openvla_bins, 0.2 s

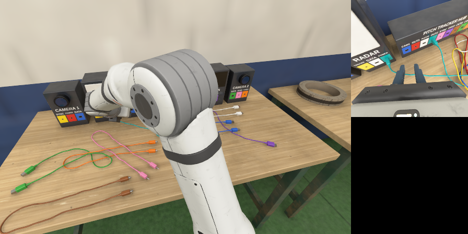R -223 -14 735, 8 12 99, 99 7 -9, 25. Base. Head -12 38. Camera 530, 0 -79 -61

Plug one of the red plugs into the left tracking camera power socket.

152 135 119 128 166 156 57 128 128 128 128 128
